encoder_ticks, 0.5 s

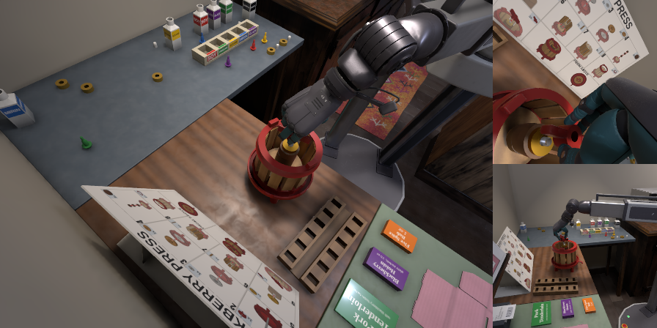R joints 40 92 149 -11 -62 -13, 576 -479 229, -29 -18 -94, 85 -51 -17, 20, tips 15 27 122, 24 63 123, 6 61 123, -8 28 65, -17 31 56. Torso joints 718. Base. Camera 951 -508 641, -53 -9 -85, -33 94 10
2498,3095,149,1922,1340,1897,20,15,27,122,24,63,123,6,61,123,-8,28,65,-17,31,56,718,0,0,2048

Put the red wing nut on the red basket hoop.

2503,3088,138,1933,1346,1873,5,17,46,115,22,51,120,5,52,119,-8,28,63,-16,31,57,718,0,0,2048
